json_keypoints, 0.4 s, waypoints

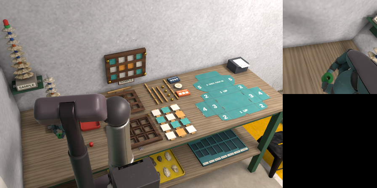R 410 210 180, -11 12 -99, 75 66 0, 9, tips 15 30 124, 15 64 125, 7 45 63, -10 42 56, -22 41 51. Base. Camera -525 163 1152, 71 -30 -64, -38 -92 1
{"arm": {"points": [422.8, 195.4, 298.1, 398.8, 200.6, 179.8, 420.7, 219.8, 179.8], "thumb": [15.3, 30.3, 124.3], "index": [15.2, 64.1, 125.3], "middle": [6.7, 44.7, 62.7], "ring": [-10.1, 42.3, 56.0], "little": [-21.9, 41.3, 50.8]}, "base": [0.0, 0.0, 0.000]}

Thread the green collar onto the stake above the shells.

{"arm": {"points": [491.4, 195.6, 394.5, 472.9, 209.1, 276.3, 490.7, 218.2, 276.2], "thumb": [16.2, 44.8, 120.3], "index": [17.3, 50.0, 121.2], "middle": [6.6, 44.3, 63.0], "ring": [-10.2, 42.5, 55.8], "little": [-21.3, 40.8, 51.1]}, "base": [0.0, 0.1, 0.000]}
